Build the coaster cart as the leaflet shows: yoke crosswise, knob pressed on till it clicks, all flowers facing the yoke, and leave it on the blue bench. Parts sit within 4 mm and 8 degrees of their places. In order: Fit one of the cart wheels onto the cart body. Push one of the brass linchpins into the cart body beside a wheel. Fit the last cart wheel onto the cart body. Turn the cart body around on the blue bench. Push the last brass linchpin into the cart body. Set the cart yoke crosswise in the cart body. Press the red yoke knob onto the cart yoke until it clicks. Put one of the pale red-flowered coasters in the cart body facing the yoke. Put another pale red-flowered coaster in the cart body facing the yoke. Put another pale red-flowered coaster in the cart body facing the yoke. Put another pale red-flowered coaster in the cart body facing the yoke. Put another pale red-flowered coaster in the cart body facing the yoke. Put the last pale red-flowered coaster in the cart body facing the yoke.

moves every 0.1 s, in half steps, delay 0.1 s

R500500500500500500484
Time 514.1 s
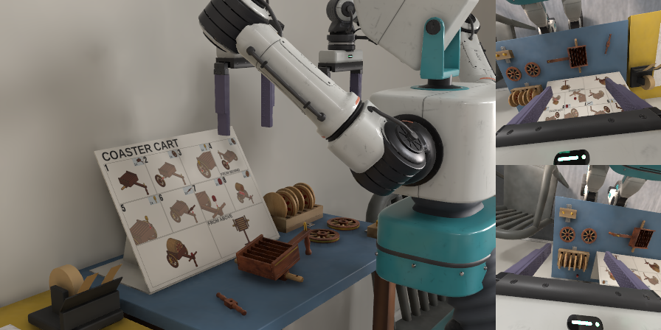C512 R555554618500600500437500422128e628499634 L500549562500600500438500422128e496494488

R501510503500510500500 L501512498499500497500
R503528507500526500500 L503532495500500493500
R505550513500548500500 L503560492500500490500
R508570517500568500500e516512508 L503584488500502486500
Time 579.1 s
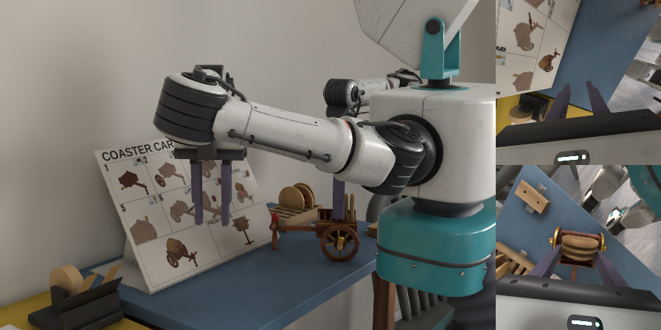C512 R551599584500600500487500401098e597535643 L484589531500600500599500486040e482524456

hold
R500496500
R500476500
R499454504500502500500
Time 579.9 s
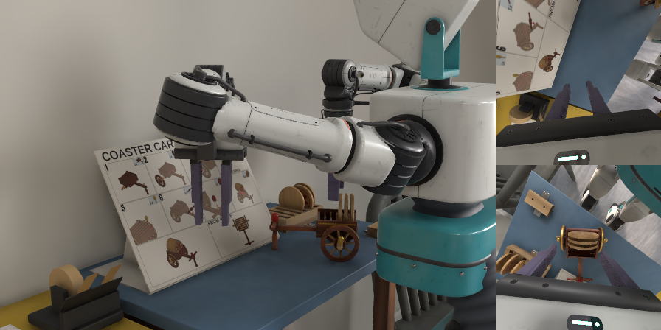C512 R549587590500600500466500406104e603529644 L484589531500600500599500486040e482524456

R466514600500594500500
R466516600500596500500
R466516600500596500500
R466516600502594501500
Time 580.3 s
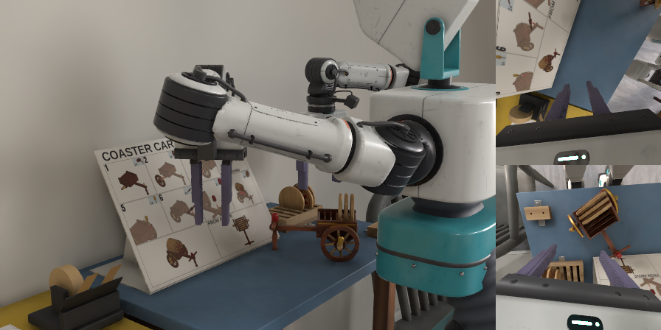C512 R541590612500600499412500452104e608531646 L484589531500600500599500486040e482524456

R466514600502594501500e502502501
R466514600502596501500e494498498
R467514598502594501500
R467516591502586501500
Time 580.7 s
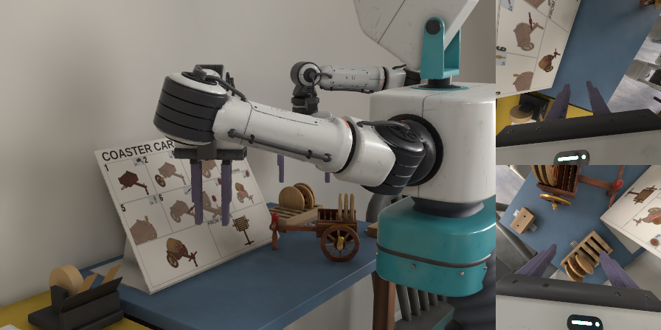C512 R534593635500600499403500524104e607532646 L484589531500600500599500486040e482524456

R476522568502564501500
R486526539502538501500
R493518517503516499500
hold
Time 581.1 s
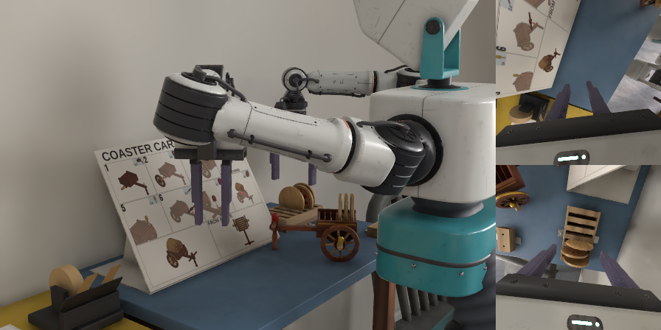C512 R530598648500600499422501562104e604534645 L484589531500600500599500486040e482524456

hold
hold
R499516497
R499532497
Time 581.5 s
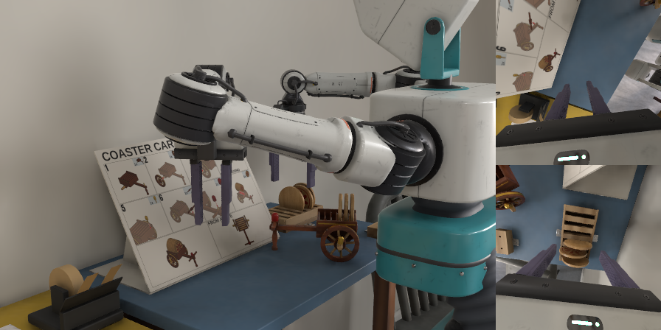C512 R529598648500600500422500562104e604535645 L484589531500600500599500486040e482524456

R499544497499500502500
R501546496
R499540497
R498528499502500501463
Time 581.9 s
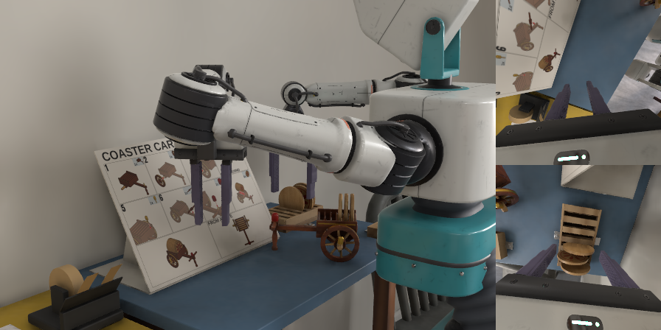C512 R529608647500600500422500562104e605539646 L484589531500600500599500486040e482524456

R500514500
R500504500500500500500
hold
hold
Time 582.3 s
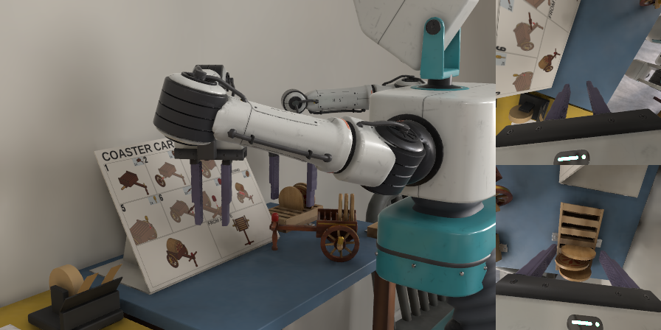C512 R529611647499600500422499562100e604540646 L484589531500600500599500486040e482524456

hold
hold
hold
R500496500
R500476500
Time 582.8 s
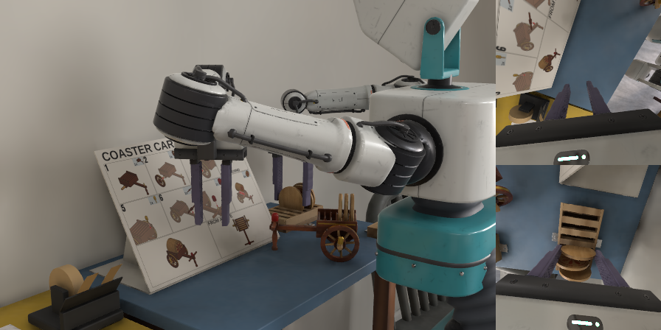C512 R529610647500600500422500562080e604540646 L484589531500600500599500486040e482524456

R502450497500496500500
R503428481500480500500
R503422461500458500500
R495436446500432500500e491466492
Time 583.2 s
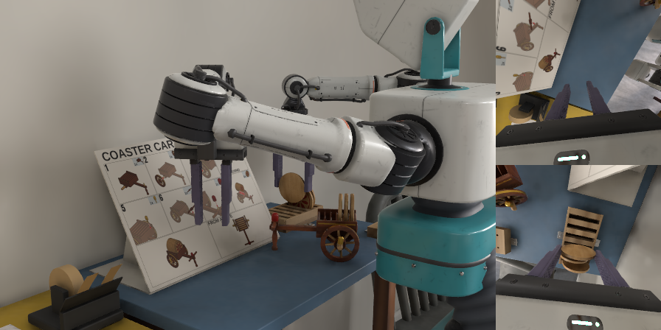C512 R530596643499600500412499548080e605534646 L484589531500600500599500486040e482524456

R488454439499414497500
R487464433499406497500
R491468431500406500500
R505468421499406502500
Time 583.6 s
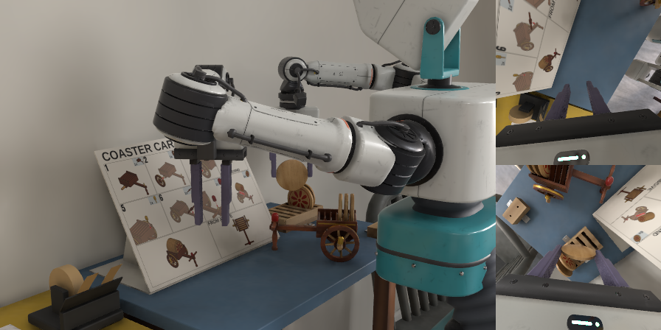C512 R527587628500600500402500481080e601530643 L483589531500600500599500486040e482524456

R521468413498406499500
R538468405498408499500
R550472398498412499500e502484497
R555482397500416500500e497482493
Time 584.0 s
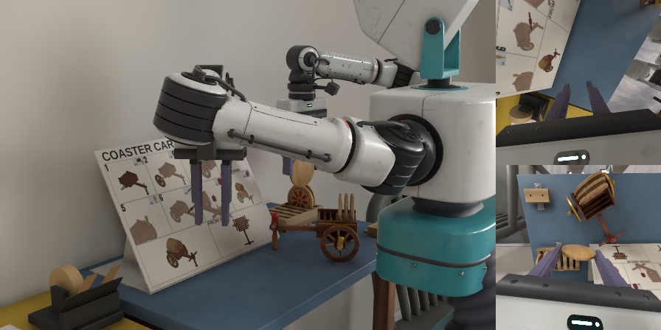C512 R535580607500600500438500421080e600527642 L484589531500600500599500486040e482524456

R551494397498422499500
R540526409498438499500
R529552425498456499500
R524552454498476499500
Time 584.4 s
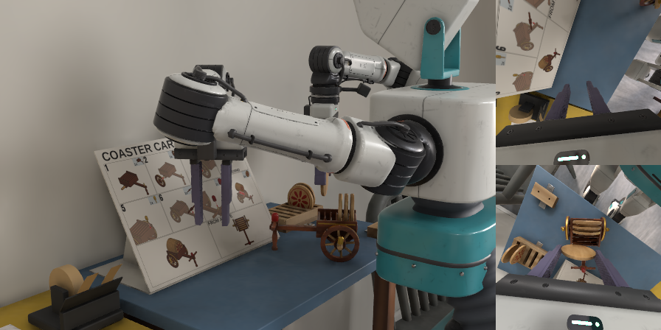C512 R544585587500600500483500402080e596528641 L484589531500600500599500486040e482524456

R522538479498492499500
R514520493498498499500
hold
hold
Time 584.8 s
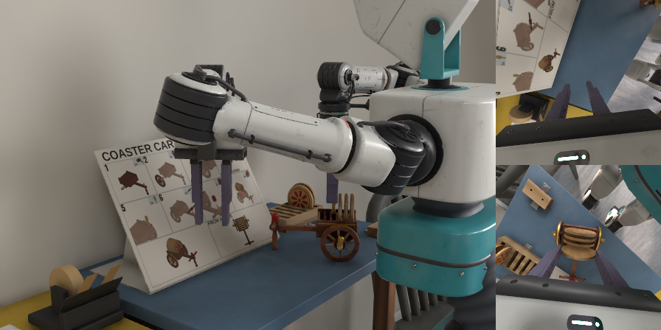C512 R547590584500600500487500401080e596531641 L484589531500600500599500486040e482524456

hold
hold
R502506501
R502512501
R501516503
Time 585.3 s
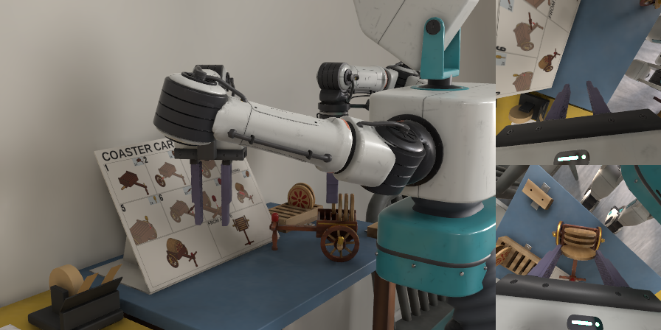C512 R548591585500600500487500401080e596532642 L484589531500600500599500486040e482524456

R500518500
R500522500
R500524500
R500524500
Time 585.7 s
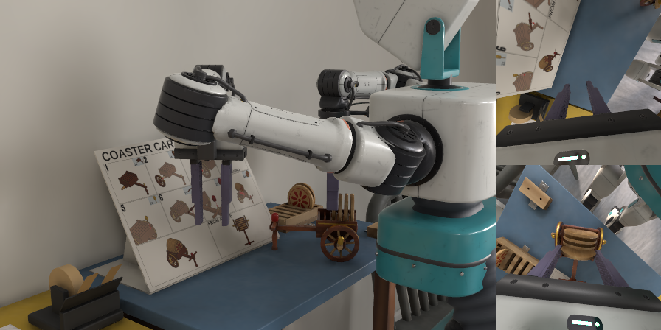C512 R548596585500600500487500401080e596534642 L484589531500600500599500486040e482524456

R500520500
hold
R500502500
R500500500
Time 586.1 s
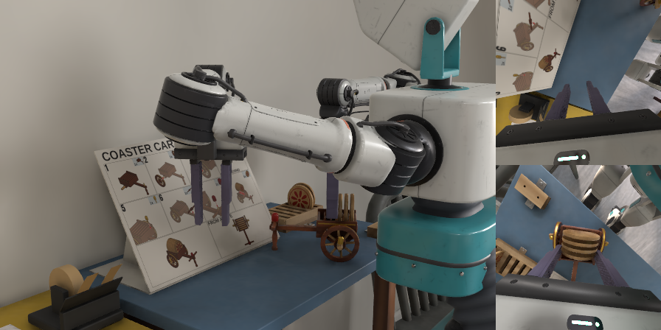C512 R548599585500600500487500401080e596536642 L484589531500600500599500486040e482524456

hold
R500500500500500500524
hold
hold
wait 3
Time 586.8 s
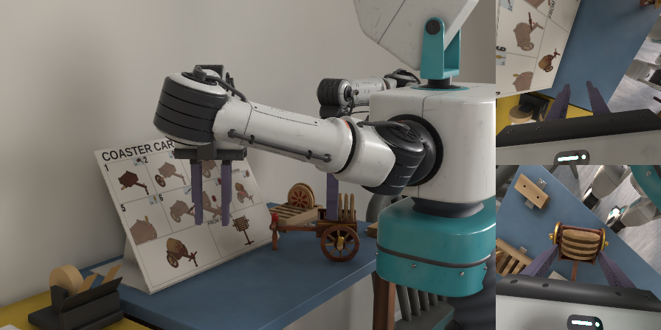C512 R548599585500600500487500401104e596536642 L484589531500600500599500486040e482524456

R500496500
R500476500
R499454504500504500500
R497442519500518500500e516466501
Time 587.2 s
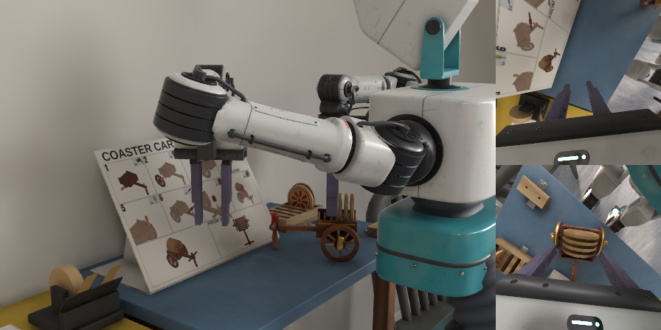C512 R548594585500600500485500401104e596533642 L484589531500600500599500486040e482524456

R492446540500538500500e527466504
R486472568500564500500
R480502590500584500500
R478516601500594500500
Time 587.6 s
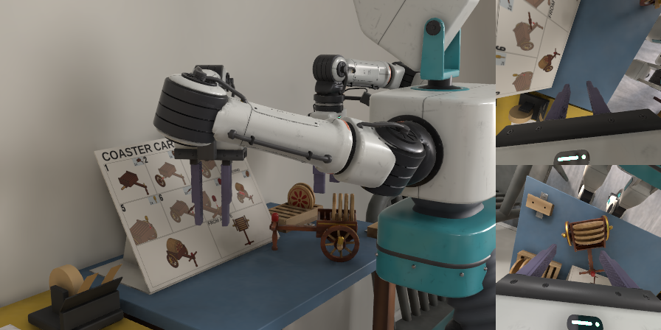C512 R544587599500600499443499418104e604530644 L484589531500600500599500486040e482525456

R480516600500596500500
R479516599501594498500e526502508
R478516601503594499500
R478514601502594501500
